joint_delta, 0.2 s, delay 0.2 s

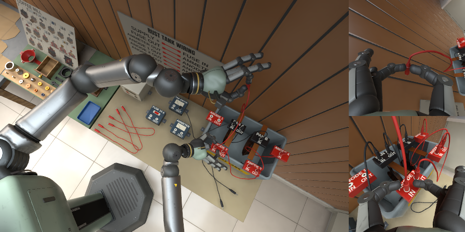R joints 59 15 -88 83 35 -85 152, 729 -55 1022, 84 -30 -45, -33 -95 2, 23, tips 0 -21 129, 23 99 132, 0 20 131, -23 98 133. L joints 81 26 -46 84 -44 -35 109, 811 47 1419, 88 -42 -19, -34 -31 -89, 5, tips 0 15 128, 23 -78 145, 0 -8 132, -23 -78 145. Torso joints 820. Base. Camera 506 -62 1969, 13 23 -96, 87 -50 -1

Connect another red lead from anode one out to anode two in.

R502501495504503495501498t500500500i500503497m500499500r500502498 L493502502506499499505495t500494496i500500500m500511494r500501500 B500500500
